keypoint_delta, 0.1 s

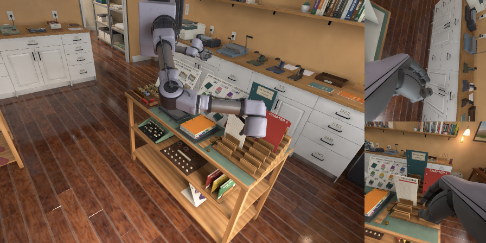R 328 558 767, -20 85 49, 80 -15 59, 13, tips 15 33 124, 22 61 125, 5 61 125, -11 40 66, -27 38 59. L 283 511 1758, 93 18 32, 34 -75 -57, 13, tips 15 -33 125, 22 -61 125, 5 -61 125, -11 -40 66, -27 -38 60. Base. Camera 867, 5 56 82, 100 -8 0

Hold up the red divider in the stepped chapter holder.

R527487504503502501511498505t500500500i500501500m500500500r500500500l500500500 L500500500499503503503496498t500500500i500500500m500500500r500499500l500501499 B500500500
